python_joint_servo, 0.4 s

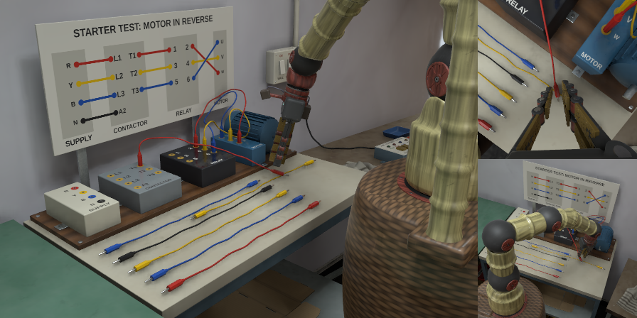R joints 28 0 90 42 19 45 100, 578 -218 56, 18 16 -97, 63 -78 -2, 20. Torso joints 310. Base. Camera -239 847 561, 63 -69 -35, -74 -67 -1
arm.servo_j([0.488, 0.008, 1.568, 0.726, 0.328, 0.783, 1.752])
arm.gripper.move(0.020)
torso.move(0.310)
base.move(0.000, 0.000, 0.000)

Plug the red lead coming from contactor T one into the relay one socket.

arm.servo_j([0.515, -0.004, 1.595, 0.719, 0.410, 0.791, 1.552])
